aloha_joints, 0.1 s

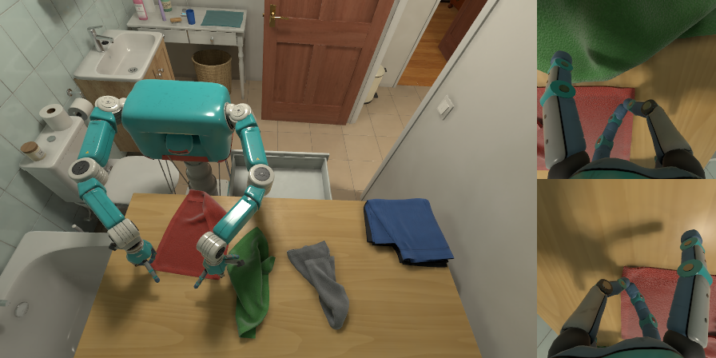R joints 89 17 -69 48 81 -84 -82, 602 -38 889, 12 5 -99, -65 76 -4, 0, tips 0 -3 123, 87 0 116, 0 7 123, -88 0 115. L joints 82 37 -65 56 -98 87 74, 626 224 892, 9 -2 -100, 76 65 5, 0, tips 0 3 122, 87 0 116, 0 -7 123, -88 0 115. Torso joints 384. Base. Camera 883 376 1881, -57 2 -82, -3 100 4
[1.430, 0.649, -1.132, 0.972, -1.714, 1.525, 1.298, 0.00, 0.000, 0.003, 0.122, 0.087, 0.000, 0.116, 0.000, -0.007, 0.123, -0.088, 0.000, 0.115, 1.555, 0.288, -1.196, 0.844, 1.413, -1.460, -1.427, 0.00, 0.000, -0.003, 0.123, 0.087, 0.000, 0.116, 0.000, 0.007, 0.123, -0.088, 0.000, 0.115, 0.384, 0.000, 0.000, 0.000]

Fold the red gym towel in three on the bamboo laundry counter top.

[1.429, 0.649, -1.133, 0.973, -1.715, 1.524, 1.298, 0.00, 0.000, 0.001, 0.121, 0.086, 0.000, 0.116, 0.000, -0.004, 0.121, -0.091, 0.000, 0.112, 1.554, 0.288, -1.197, 0.844, 1.412, -1.460, -1.427, 0.00, 0.000, -0.001, 0.121, 0.087, 0.000, 0.116, 0.000, 0.003, 0.120, -0.087, 0.000, 0.115, 0.384, 0.000, 0.000, 0.000]
